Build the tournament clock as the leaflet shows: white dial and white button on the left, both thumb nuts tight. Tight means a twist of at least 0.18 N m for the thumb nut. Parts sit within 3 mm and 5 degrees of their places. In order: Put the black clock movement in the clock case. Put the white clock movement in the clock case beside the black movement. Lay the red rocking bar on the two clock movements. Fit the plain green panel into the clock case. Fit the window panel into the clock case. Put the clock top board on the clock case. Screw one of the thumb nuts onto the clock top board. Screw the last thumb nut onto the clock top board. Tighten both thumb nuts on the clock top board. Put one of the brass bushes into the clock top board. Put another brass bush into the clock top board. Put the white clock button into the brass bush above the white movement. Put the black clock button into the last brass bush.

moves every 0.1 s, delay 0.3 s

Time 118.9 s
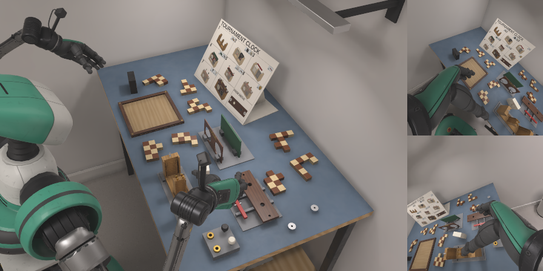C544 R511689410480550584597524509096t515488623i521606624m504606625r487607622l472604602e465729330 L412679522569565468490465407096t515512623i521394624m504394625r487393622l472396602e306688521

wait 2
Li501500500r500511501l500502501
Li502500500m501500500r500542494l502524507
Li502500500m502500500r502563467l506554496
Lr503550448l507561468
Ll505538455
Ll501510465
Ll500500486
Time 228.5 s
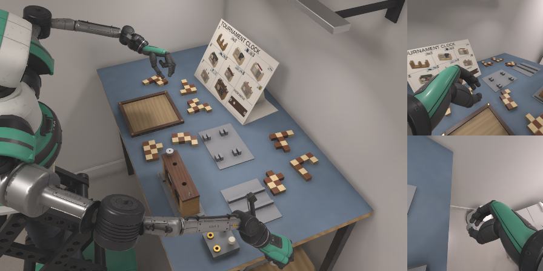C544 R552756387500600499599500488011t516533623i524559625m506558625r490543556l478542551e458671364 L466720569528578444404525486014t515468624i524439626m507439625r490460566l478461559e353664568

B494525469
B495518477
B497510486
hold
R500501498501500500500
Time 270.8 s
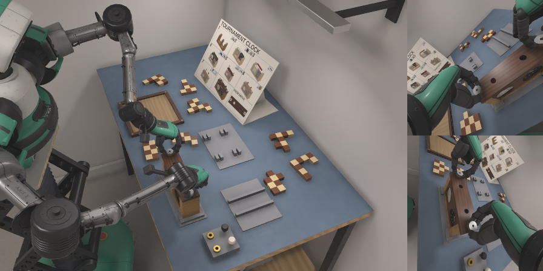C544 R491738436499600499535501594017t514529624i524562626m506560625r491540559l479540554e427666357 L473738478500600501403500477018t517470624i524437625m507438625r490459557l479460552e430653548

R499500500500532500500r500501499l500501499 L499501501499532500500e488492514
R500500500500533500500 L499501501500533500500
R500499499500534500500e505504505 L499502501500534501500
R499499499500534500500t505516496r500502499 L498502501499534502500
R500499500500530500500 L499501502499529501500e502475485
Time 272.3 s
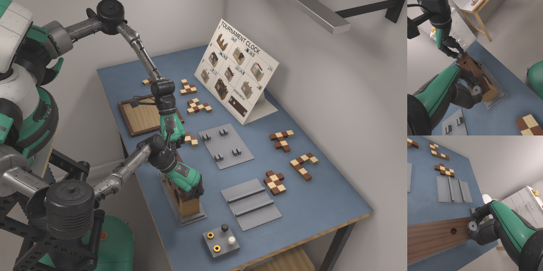C544 R491738435500600501594501466018t514528624i524561626m506559625r490543556l478542551e434663368 L474738478501600501478499598018t516470624i523438625m506438625r490457556l478458551e422658562

R498500501500534501500 L500499499500534500500
R498500501500520501500 L500499499500520500500
R499500501500508500500t503516496m499494498 L500499499500508500500
Rt503514496i498490497m499495498
Rt503511497i498491497m500496498
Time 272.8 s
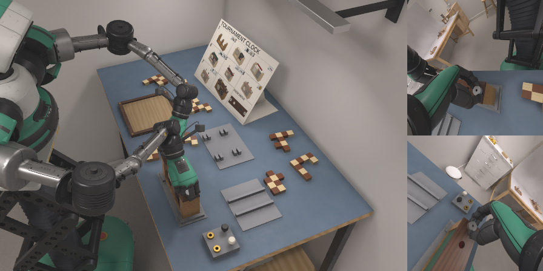C544 R491738435500600501543500410017t515528624i524561625m507559625r490543556l478542551e441668384 L474738479500600499553500585018t516470624i524438625m506438625r490457556l478458551e429670550

Rt502510497m500497498 Li499507498m500507497
Rt501504499i499496499m500498499 Lt500493498i500503499m500503499
R500500500500499501500t499500500i499500500m499500500 L499499500501499499500t500501500i500499500m500499500
R500500500500497501500t500499500i500501500m500501500 L499499500501497499500t500501500
R499500501500496500500t500499500i500502500m500502500 L500500500500496500500t500501500i500498500m500498500
R499499500500489500500t501498500i500502500m500502500 L500499500500489500500t500501500i500498500m500498500e495495509
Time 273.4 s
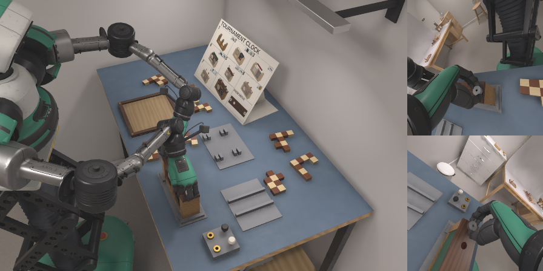C544 R491738435500600500537500407018t515528624i525562626m506560625r490543556l478542551e442668386 L474738478500600499559501581018t516471624i524438625m506438625r490457556l478458551e430670548

R500498500500479500500t500496500i500503500m500504500 L500498500500479500500t500503500i500496500m500496500
R501497499500466499500t500494500i499509499m500512500r500498504l500498504 L499498500500466500500t500506500i500494500m500493500r500501502l501502503
R501497499500456500500t500496500i499507499r500499503l500499503e488486466 L499498501500455500500t500505500i500494500r500502506l500501503e480487531
R500497499500455500500t500499500m501506500r500498507l501498505 L499498501500454500500r500501504l501502506
R500498500501459500500r500499504l500500503 L499498500500458499500l500501504e487475517
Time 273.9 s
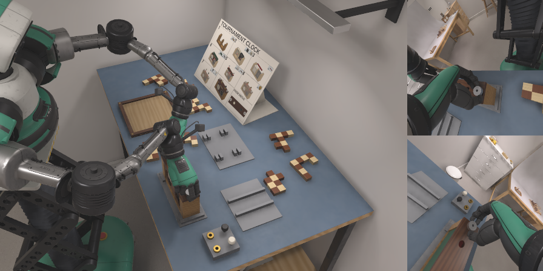C544 R491738435499600500553500415024t515525624i524565626m506563625r490543556l478542551e441667382 L474737478500600500544500590024t516474625i524435625m506434625r490457556l478458551e428669552

R500500500501462500500m500499500r500500504l500500503 L500500500500461499500r500500502
R501500499501465499500r500500502l500500502 L500499501500465499500t499500500l500500502e496468502
R501499499501469499500r500500502 L499500500499469500500r500500502e498481500
R501499500500470500500l501500501e488494483 L498499499499470500500r500500502l501500502e496501504
R501499500500468500500r500500502l501500501 L499500499500468500500r500500502e495523508
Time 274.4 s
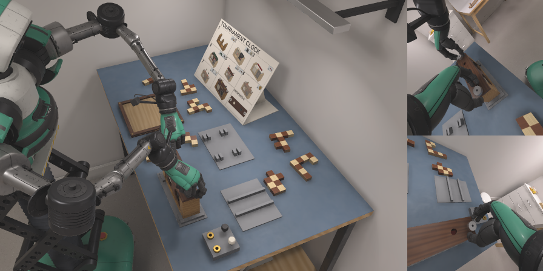C544 R491737435499600500597501476036t515522624i523572625m507572625r490541563l478540557e433662366 L474737479500600501468499595035t516479624i524429625m506429625r490459561l478460557e420658563

R501499500501463500500r500499501 L500500500501462500500r500500502e498533504
R500500500501460500500r500499501l500499501e492488491 L501500501500458499500
R501499500501463500500 L502499500500461499500r500501501
R502498500501467500500 L502499500500465499500r500501501
R502499499500469500500 L501499500501467500500
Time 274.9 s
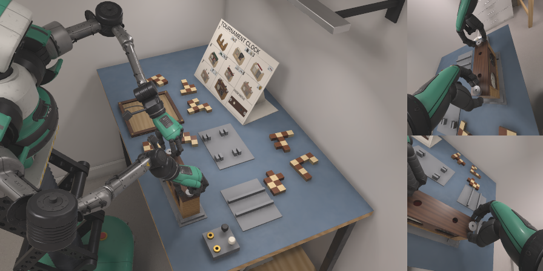C544 R491737435499600499593501537035t515522624i523572625m506572625r490541566l479540559e427659357 L473737478499600501420499559035t515479624i524429625m506429625r490459565l479461559e419661565

R502500500500468500500e501519500 L500500500501467500500
R500500500500466500500e501532501 L500500500501465500500
R499500499501464500500e504533506 L500500500501463500500
R499500499500458500500 L500500500501458501500e519505465
R500501501500452500500 L500501501501452501500
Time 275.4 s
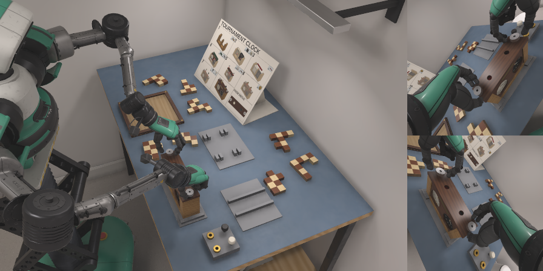C544 R491737436499600499553501585035t515522624i523572625m506572625r490540566l479539559e426660357 L473737478500600499400500498035t515479624i524429625m506429625r490460566l479461559e424668558

R500500502500449500500 L500500501501449500500e517508457
R499501502500448500500 L499501501501448501500e516496457
R499500501500448500500 L500500500501447501500e515482456
R499501501499449500500 L500500500501448501500e511486461
R499501501499457500500 L499500500501456501500e506491471
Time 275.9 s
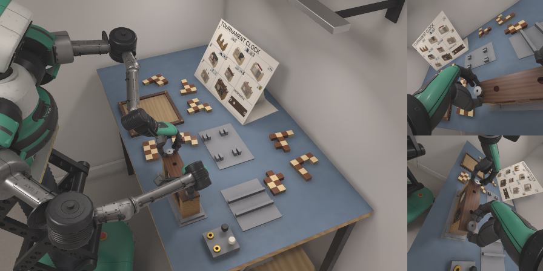C544 R491737436500600500476500597035t515522624i523572625m506572625r490540566l479539559e433672367 L473737479501600499433499426035t515479625i524429625m506429625r490460566l479461559e433672541

R500501501499467499500 L499501500501467501500e503492479
R500500500498481499500 L499500500500481501500
R500500499498492499500
L499500500500499500500
R500499500499500500500
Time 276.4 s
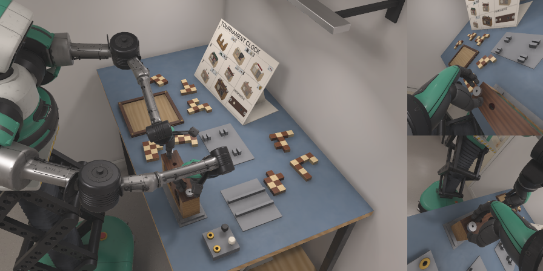C544 R491738436500600502412499548035t515522624i523572625m506572625r490540566l479539559e442673391 L474738478500600500510500400035t515479625i524429625m506429625r490460566l479461559e438666523

R500500500
hold
Rt500501500m500499500 Lt500498500m500501500
Rt500504500i500497500m500496500 L500499500t500494500i500504500m500505500
R499500499500501500500m500496500 L501499500500501500500
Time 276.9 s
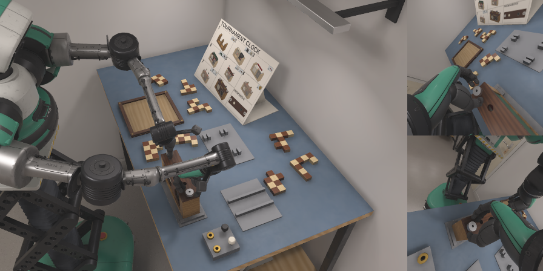C544 R491738436500600500409500542035t515522624i523572625m506572625r490540566l479539559e443673394 L473738478500600500516500401035t515479625i524429625m506429625r490460566l479461559e438666523

Rt500504500i500497500m500496500 Lt500495500m500505500
R500500499500501500500t500503500i500497500m500496500 L500500500500501500500t500495500i500503500m500505500
Rt500503500i500497500m500496500 Lt501500500i500503501m500505500
R500500500500501500500t500504500i500497500m500496500 L500500500500501500500i500503500m500505500
R499500501500502500500t500499500i500497500m500496500 L500499500500502500500t500501500i500505500m500499500
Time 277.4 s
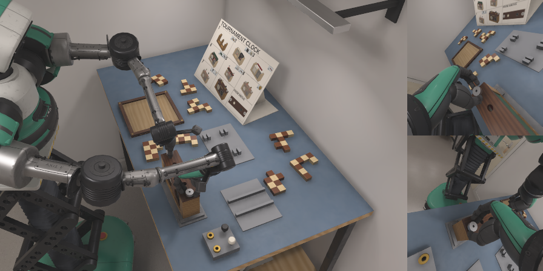C544 R491738436500600500410500543027t515526624i523569625m506567625r490540566l479539559e442673393 L474738478500600500515500401025t515473625i524433625m506434625r490460566l479461559e438666522

R499499501500502500500i500497500m500495500 L499499500500502500500i500505500m500499500
R500499500500503500500i500497500m500495500 L499500500500503500500i500504500
R500500500500505500500i500497500m500498500 L500500500500505500500t500497500i500501500m500501500e500495501
R500500499500512500500i500497500m500501499 L500500500500512500500t500492498i499502499m500504499r500500499e500491503
R501500499500522500500i500496500e495497476 L499500500500522501500t500489497i499503498m500504498r500500497l500500497
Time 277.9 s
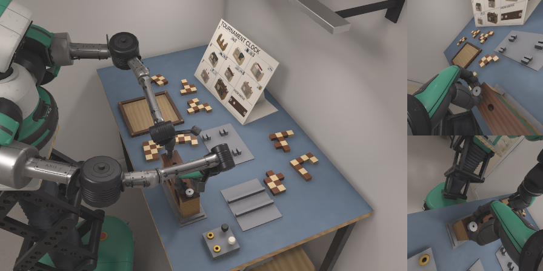C544 R491738436500600500411500546022t515526624i523564625m506561625r490540566l479539559e442673392 L473738478500600500512500401022t515474625i524438626m506436626r490460566l479461559e438666523

R501500499500535500500t500503500i500501500m500498500 L499500500501534501500i499504498m500504498
R501499499500546499500t501509498i499497499m500494499r500500498l500501499 L499500501500545500500t500488497i499505498r500500497l501500497
R501499499500551499500t502515496i499494498m500491497r500500497l501500497e478496447 L499500501500550500500t500487497i499506499m500505499r500500497l501499498e493481527
R501499499501552500500t502517495i499492497m500489495r500500497l501501497 L499500502500551500500t500485496i499507498m500506498l501499498
R501499498501552500500i499491497r500500497e475489458 L499500502500550501500t499484496i499508498r500500497l500500498e488482533
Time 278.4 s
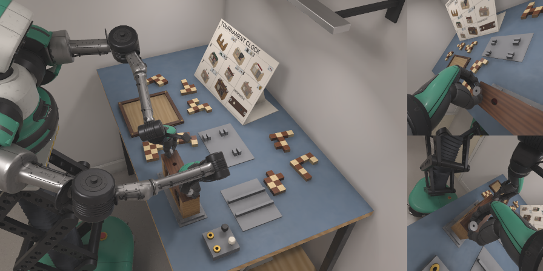C544 R491738436500600499437501578021t515527624i524563625m506562626r490540566l479539559e440672382 L474738478499600500471500404019t516472624i524439625m506438625r490460563l479460557e438661526

R500499498501551499500m499489496r500500497l501500498 L499500502500549501500t499482494i499508497m499507497l500500498
R500499499501545499500r500500497l500500498e484477477 L499500502500544500500r500499497l500500498
R500499499501538499500r500500497l500500498 L499501502500537500500l500499498
R500499499500533500500 L499500502500532500500t498483495i498509497m500507497r500499498e487492523
R500499499500532500500r500501497l500501498e499478499 L500500502499530500500
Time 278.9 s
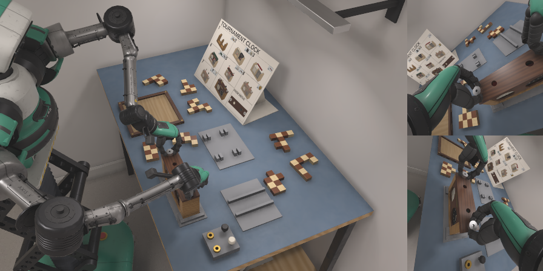C544 R491739435499600499525501597017t515530624i524562625m506560626r490540561l479540556e428668359 L474738478500600500406500465018t517471624i524439625m506438625r490460559l479460553e433652542

R500499499500531500500 L500501502499530500500
R500499499500531500500 L499500502500530501500r500499499l500499499e487502521
R500499500500531500500r499501499l500501498 L499500502500531501500
R500499500500534500500 L500501502500533501500
R499499499500537500500e508504510 L500501502499536501500t499485495r499498499
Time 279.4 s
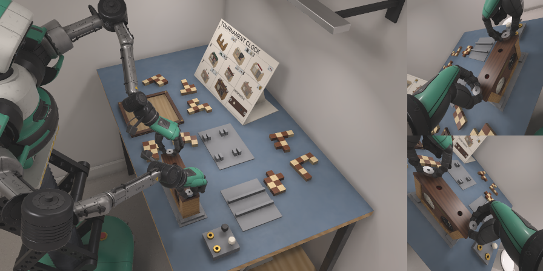C544 R491739435499600500576501565017t516529624i524562625m506560626r491541557l479541553e426657356 L474738478500600500403500524018t516470624i524438625m506438625r490459557l478459552e426649554

R499499499500536500500t500516495r500502499 L499501502499535501500
R500499500500530499500 L500501503499528500500e501480490
R500499500500524500500t499514496i498492498m500491496 L501501502500522499500e501500498
R499499500500521500500t499511498i499495499m500493497 L501500501500520500500
R500499500499521500500e506502507 L501500501500521501500e496536518
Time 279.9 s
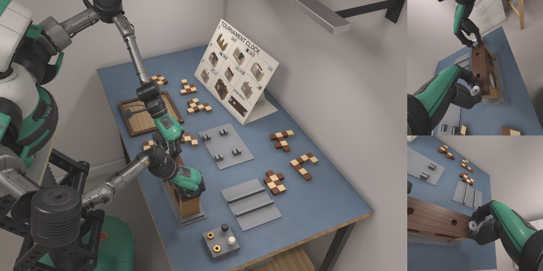C544 R491739435499600500600501508017t516529624i524562625m506559626r490542556l478542551e429659360 L473738478500600500435500576017t515470624i524438625m506437625r490457556l478458551e422642557

R499499500499524501500t499511497e511500518 L501500500500524501500e496547518
R499500500500532501500 L501500500499532500500e498553510
R499500500500538500500 L501499500499539500500e503548498
R499500500500544500500 L501499500499544501500
R499500500499548501500t500512497m500492496 L501500500499547501500
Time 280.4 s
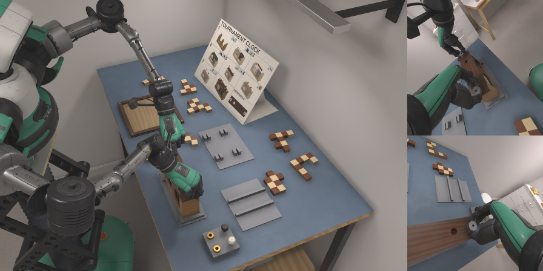C544 R491738435500600501593501464017t515528624i524562625m506560626r490543556l478542551e434661367 L474738478500600501471499596017t515471624i523439625m506438625r490457556l478458551e422654562

R499500500499543501500t501515496i499494498e511511533 L501499499499542500500
R498500501500532500500t501516495i499493497m499491495 L501499499500533500500
R499499501500518500500i499494498m499491496 L501499499500519501500
Rt501513496m499491496 L501498499500508501500
R499499500500501500500t501510498i498495499m500492497 L501499499500502500500
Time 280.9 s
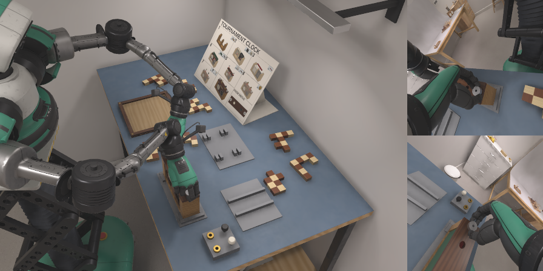C544 R490738435500600501541500409017t514528624i524561625m507560625r490543556l478542551e441666384 L473738479501600500546500589017t515471624i523439625m506438625r490457556l478458551e427670554

hold
Rt500512497i499493498m500491496
Rt500511497i499494498m500492496 Lt500486496i499506498m500507497
Rt500505499i500497499m500497499 L501499499500499500500t500494499i500503499m500503499
R500500500500498500500t500499500i500501500m500501500 L501499499500498500500t500501500i500499500m500499500
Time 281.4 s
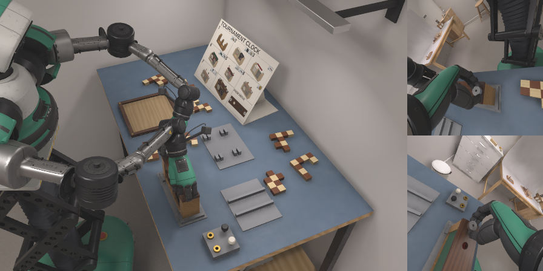C544 R490738435500600501531500405017t515529624i524563626m506560626r490543556l478542551e442667387 L473738479500600500556500583017t515471624i523439625m506438625r490457556l478458551e430671549

R500499500500497500500t500499500i500501500 L501499499500497500500t500501500
R500499500500495500500t500498500i499502500m500502500 L500499499500495500500t500501500i499498500m500498500
R500499500500488500500t500498500i499502500m500502500 L500499499500487500500t500502500i500498500m500498500e495495510
R500498499500478500500t500496500i500505500m500505500 L500498500500478500500t499504500i500495500m500495500
R500497499500465500500t500494500i500507500m500510500r500500503l500499501 L499497501500466500500t499506499i500493500m500493500r500501502l500500503
R501497499500455500500t500496500r500499504l500498505e488486467 L498498501500455500500t500504500i500493500r500502506l501502505e480486531
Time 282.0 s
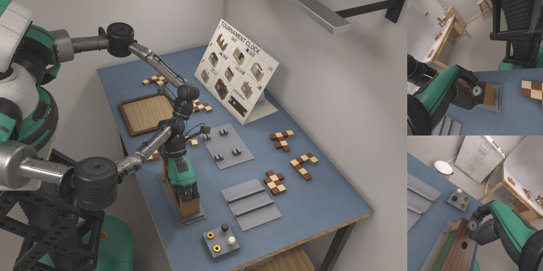C544 R490738435500600501535501406021t515527624i524564626m506562626r490543556l478542551e442667386 L474738478500600500552500585022t516473624i524437625m506436625r490457556l478458551e429671550

R500498500500454500500r500498507l500499504 L499498500500455499500r500502504l501503506
R500499500500459499500r500499504l501499506 L499499500500460499500r500502506l500501503e488475516
R501499500501463499500r500500503e485493473 L500499500500463500500t500499500r500501505l500500502
R501500500501466500500m500500499r500500502l501499504 L500500501500466500500l500500502e496477503
R501499499501467500500r500500502l500500502 L499499500500468500500e495494505
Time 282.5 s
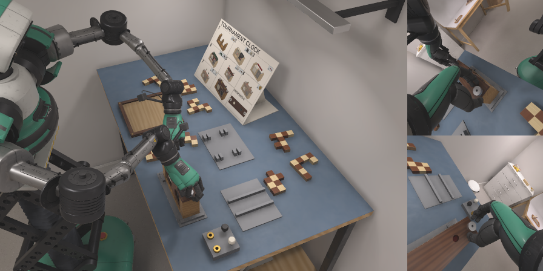C544 R491737435499600500584501446035t515522624i523572626m507572626r490542560l478540554e437662373 L474737479500600501491499600035t515479624i524429625m506429625r490459560l478460555e422665562

R500500500500468500500 L498500499499469500500r500500501e495515506
R501499500500465500500r500499501 L500500499500466500500l501500501e495529506
R501500501501459500500 L501500500500460499500
R501500500501458500500r500499501e491487490 L502499501500457499500
R501499499501464500500 L501499500500462499500l500501501
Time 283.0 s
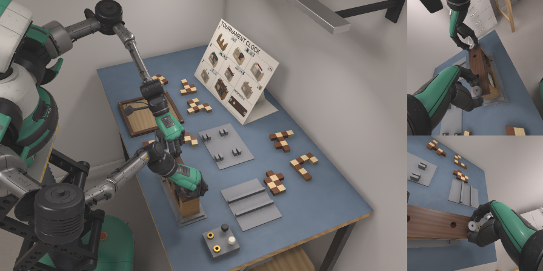C544 R491737435499600500600501508036t515521624i523572626m506572625r490542565l479539559e430659361 L473737478500600500435500576035t515478624i524428625m506428625r490460565l478460558e419659566

R502498499501469500500 L501500500501468499500
R502498500501470500500 L501499500501470500500
R502500500500469500500e500522498 L500500500501469500500
R501500500500467500500e500535499 L499500500501468500500
R499500500500466500500e502537504 L500500500501467501500
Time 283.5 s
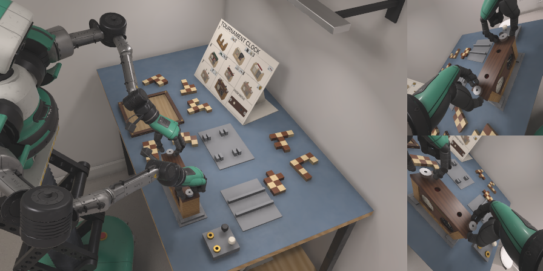C544 R491737435499600499572501570036t515521624i523572626m507572625r490540566l479539560e426655357 L474737478501600499402501517035t515478624i524428625m506428625r490460566l478461560e421669562

R499500500500460500500 L500500500501461501500e518504467
R499501500500453500500 L500501500501454501500
R500500502501449500500 L500500500501450500500e518505457
R500501502500447500500 L499501501501448501500e518490456
R499501501500447500500 L499500501502448501500e516478457
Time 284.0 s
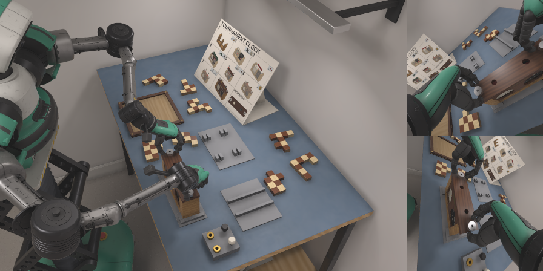C544 R491737435499600499517501599036t515521624i523572626m507572625r490540566l479539560e428669359 L474737478500600499410500457035t515478624i524428625m506428625r490460566l478461560e429672549

R498501501499447500500 L500500501501448501500e511483461
R499501501499455499500 L500500500501455501500e506491470
R499501501498466499500 L499501500500466501500e504493478
R499501500498480500500 L499501500500480500500
R500499500498491500500
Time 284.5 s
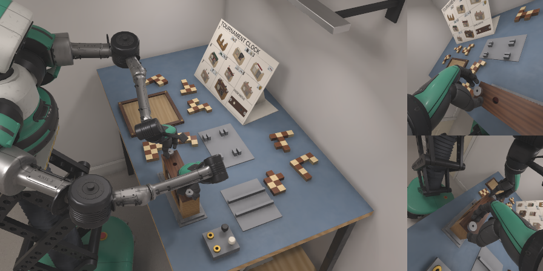C544 R491738436500600501429499570036t515521624i523572626m507572625r490540566l479539560e440674382 L474738478500600500482500402035t515478624i524428625m506428625r490460566l478461560e437668528

hold
R501499499499500499500
hold
R500500500
Rt500501500i500498500 Lt500499500m500501500
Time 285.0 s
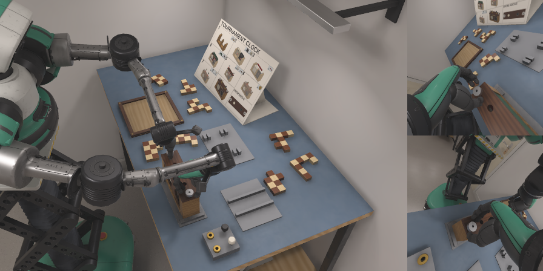C544 R490738436500600500409500542036t515521624i523572626m507572625r490540566l479539560e442673394 L473738478500600500515500401035t515478624i524428625m506428625r490460566l478461560e438667523

Rt500505500i500494500m500496500 Lt500495500i500504500m500504500
hold
R500499500500501500500t500505500i500494500m500496500 Lt500496500i500504500m500504500
Rt500504500i500494500m500496500 Lt500496500i500504500m500504500
Rt500504500i500494500m500496500 L500499500500501500500t500501500i500504500m500504500
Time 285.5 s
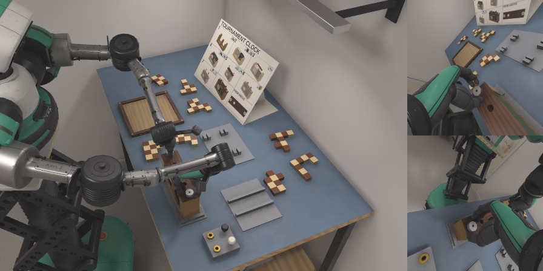C544 R491738436500600500410501543033t515523624i523570626m506571625r490540566l479539560e442673393 L473738478500600500515500401032t515477624i524429625m506430625r490460566l478461560e438667523

R500500501500501500500t500499500i500494500m500496501 Li500504500m500505500
R499500501500502500500i500499500m500496501 L499500500500502500500i500504500m500505500
R499500500500502500500m500495500 L499500500500502500500i500504500m500505500
R500500500500503500500i500500499m500494499 L500500500500503500500i500504500m500499500e500495501
R501500500500504500500m500494500 L500500499500504500500t500495499i500501500m500502499
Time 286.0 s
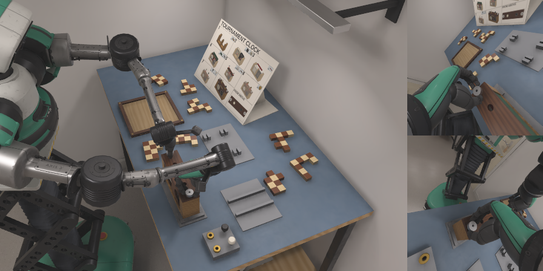C544 R491738436500600500410500544022t515527625i524562626m506565625r490540566l479539560e442673393 L474738478500600500514500401023t515474624i524436625m506436625r490460566l478461560e438667523

R501500499500511500500m500495500 L500499499500511500500t501488498i499503499m500504498r500499498l501499498
R500500499500521500500t500506499i499497499m500498499e495498477 L500499500500521500500t501486497i499505498m500506498r500500497
R501500499500534500500t501513497i499493498m499495497r500500498l500500498 L500500500500532500500i499507498m500507498l501499497
R501500498501544500500t502520494i499491497m499492495r500500497l501500497e484498452 L500500500500540500500t500488497i499507498r500500497
R501500498501549500500i499491497r500500497 L500500501500543500500t500487497i499508498m499507498r500500497l501500498
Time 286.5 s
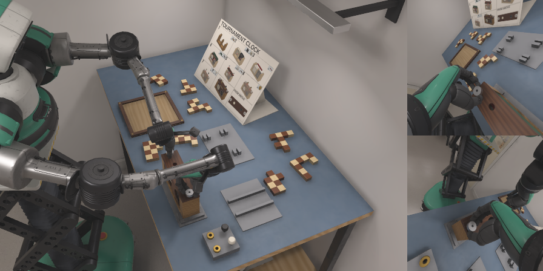C544 R491738436500600499415500552020t515525625i524562625m507559626r490540566l479539560e442674390 L473738478500600500504500400020t515473624i524438626m506439625r490460565l478461559e438665523

R501499498501551500500t503518495i498490497m500491496r500500497l501501497 L499500501500544501500t500485496i499508497m499508497r500500497l500500498e494483524
R500499498501551500500r500500497e475490456 L499500500500544501500t500482495i499509497r500500497l500500498
R500499498501551500500r500500497l500500498 L499501500500544500500l500500498
R499499498501546499500r500500497l500500498e482480474 L499500501500540500500i498509497r500499497l500499498
R499499499501539499500 L498501501500534500500l500499498
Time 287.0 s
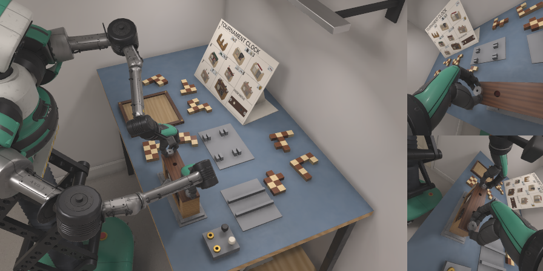C544 R491739436500600499476501597016t514528624i524561625m506559625r490540562l479540556e433672368 L474738478500600500438500422017t516472624i524439625m506441625r490460561l479460555e436658534

R499499499500535500500r500501497l500501498 L499501501500530500500
R499500500500534500500 L499501501500529501500r500499499l500499498e488493522
R498500500500533500500e496494495 L499501501499529501500
R498500500500533500500m499491496r499501499l500501499 L499501501499530501500
R498500499500537500500 L499501501499533501500m500508496r500499499
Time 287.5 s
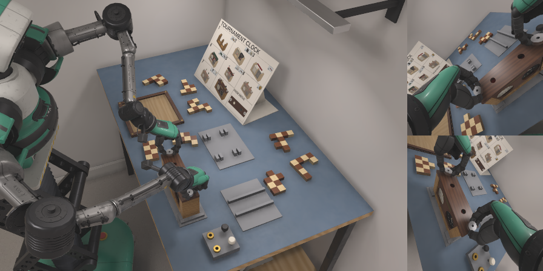C544 R491738435499600500553501585017t514528624i524561625m507559625r490540558l479540553e426663356 L474738478501600501402501481017t516471624i524439625m506441625r490459557l478459552e430652548

R498500500500543500500 L499501501499536501500e487498519
R499500500500544500500t504517496r500502499l500500499 L499502501500537501500
R499500501499540500500 L499502501500535501500
R499500501499537500500e516504521 L499502502499532501500
R499500501499532500500 L499502502499528501500e502480489
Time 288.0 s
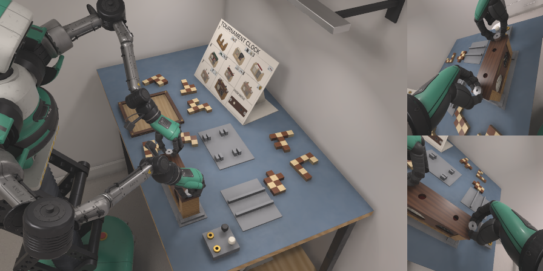C544 R491738435499600501594501533016t514528624i524561625m506559625r490542556l478542551e426663356 L474738478500600501408500540017t516471624i524438625m506441625r490458556l478458551e423649558

R499500501499527500500 L500501502500523501500e502497496
R499500501499524500500 L500501501500520501500
R498500502499523500500e507504511 L499501500499520501500e497534516
R498500502499527500500 L499501500499524501500e497545515
R499500502499537501500 L499500500500532501500
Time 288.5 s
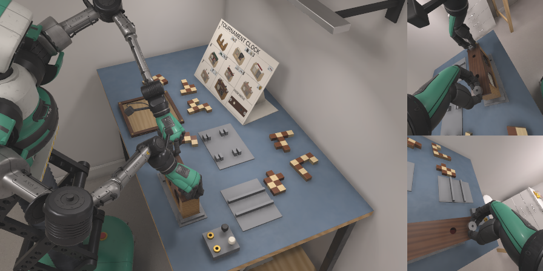C544 R491738434500600501596500471017t515528625i524560625m506558625r490543556l478542551e433666365 L474738478501600501445500583017t515471624i524438625m506440625r490458556l478458551e422642557

R499500502500545501500e515511537 L499500500500539501500
R498500502500549500500 L499500500499543501500
R498500502499547500500e510511537 L499500500499543501500
R498500502499539501500e508501532 L499500500499536501500
R499500502499527501500e506494524 L500499500500526501500
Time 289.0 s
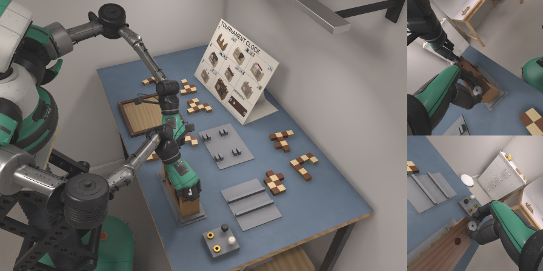C544 R491738435500600501562501422017t515528625i524561625m506558625r490543556l478542551e439670378 L474738478501600501494499600017t515471624i524438625m506440625r490458556l478458551e423661561

R499500501500514500500 L500499500500513500500t500488496i499508497m500507497r499499499
R499500501 L499499500500504500500t499489497i499507498
hold
Rt505518494i498489496m499492496 Lt500486496i499507498
Rt503512497i499493498m500495498 Lt500490497i499505498m500505498
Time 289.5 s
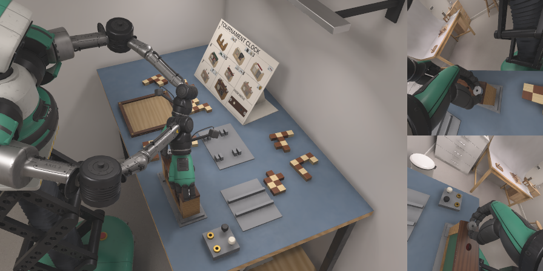C544 R490738435501600500508500400016t514528625i524561625m506558625r490543556l478542551e442671391 L474738478500600500547500588017t515471624i524438625m506440625r490457556l478458551e429667551

Rt501503500i500498500m500499500 Lt500498500i500501500m500501500
R500500501500498500500t500499500i500501500m500501500 L500500501500498500500t500501500i500499500m500499500
R500500501500497500500t500498500i499501500m500501500 L500500501500496500500t500501500i500498500m500498500
R500500500500493500500t500498500i499502500m500502500 L500499501500493500500t500502500i500498500m500498500
R500499500500484500500t500497500i500502500m500502500 L499498500500484500500t500502500i500498500m500498500
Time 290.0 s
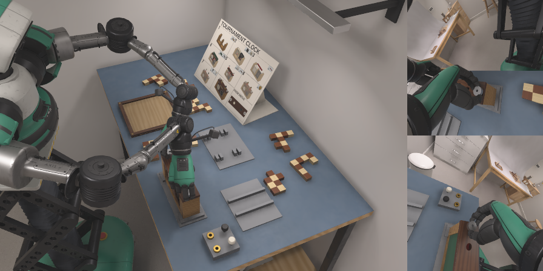C544 R490738435501600500507500400017t514528625i524561626m506559626r490543556l478542551e442671391 L474738478500600500548500588019t515472624i524438625m507440625r489457556l478458551e429667551

R500498500500473500500t500494500i500507500m500510500r500499502l500499501e497489482 L499498500500473499500t500506500i500493500m500491500r500501502l500501501
R500497500500462500500i500508499m500514499r500496504l501498505 L500498501501463499500t500505500i500493500m500491500r501504503l501503503
R500496499500456500500t501498500m500509500r500499505l501499504 L499498501500458500500t500502500r500501505l500501504e484481522
R500498499500459500500m500503500r500499503l501498504 L499498500499461500500r500501504l501501503
R500499499500464500500m500499500r500501504l500499504e489489473 L499499499500465500500i500499500r500500506l501500506e495469506
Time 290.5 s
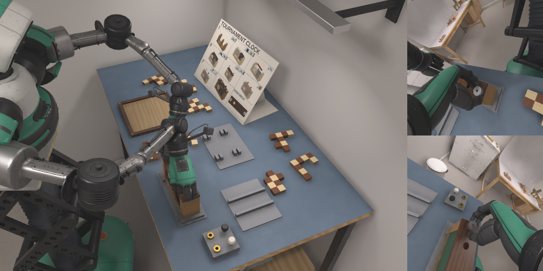C544 R490738435500600500531500405026t514524625i524566626m506564626r490543556l478541551e442669387 L474738478500600500525500597027t515476624i524434625m507435625r490457556l478458551e426666556

R501500500500467499500l500499504 L500500500501468500500
R501500500500470500500r500501503l500501503 L500500501500471500500r500500504e500470494
R500500499500472500500r500500502l501500502e493498488 L499500501500474500500l500500501e498490500
R500499500501473500500e493497489 L499500500500475500500e496512507
R500499500501468500500r500499501 L499500499500469500500e496531510
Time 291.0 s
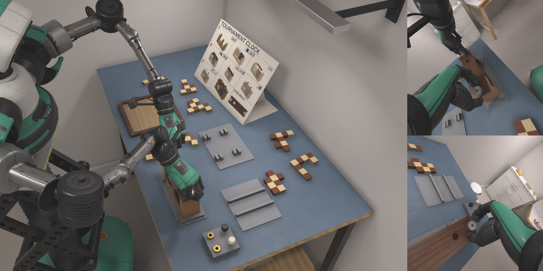C544 R491737435500600500586500450036t515522625i524572625m506572625r490541563l478539558e437663372 L474737478500600501458499591035t515478624i524428625m507428626r490460564l479461558e421652562

R501499500501459500500r500499501 L501499499500460499500
R501499499501455500500 L502498500500456498500
R500500499501456500500e486493483 L501499500501457499500
R501500499501459500500e493486493 L501500499501460499500
R502499500501464500500 L501500500501465499500
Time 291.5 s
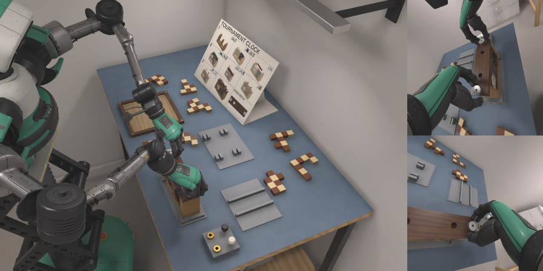C544 R491737435500600499600501508036t515522625i524572625m506572625r490541565l479539560e430660361 L473737479499600500416499554035t515478624i524428625m507428626r490460566l479461559e420658564

R502498501501468500500 L500500501501469500500
R501500501501470500500 L499501501501470501500
R501500500500468500500e500526498 L500500500501469500500
R500500499500465500500e500537500 L500500499501468500500e515504472
R499501499500463500500 L500500499501466500500e514501471
